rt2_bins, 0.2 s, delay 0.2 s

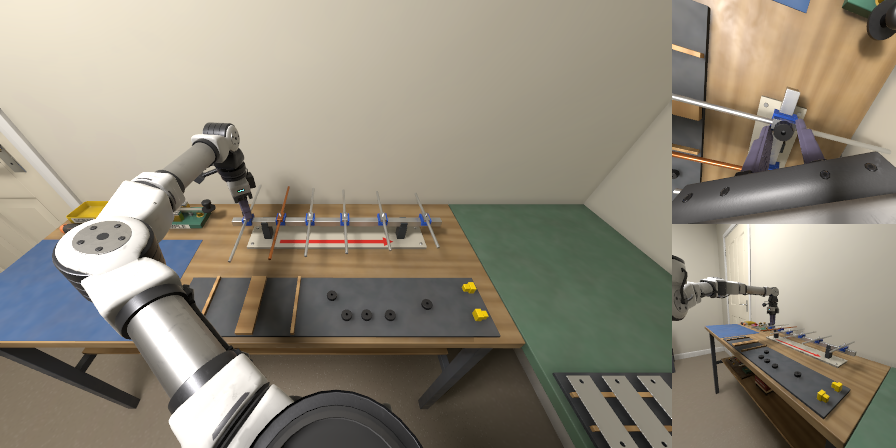R 818 269 912, 1 -1 -100, 87 50 0, 33. Base. Head 0 42. Camera 254 0 1367, 74 0 -67, 0 -100 0

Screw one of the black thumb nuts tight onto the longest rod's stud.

0 128 128 128 129 128 129 217 128 128 128 128 128
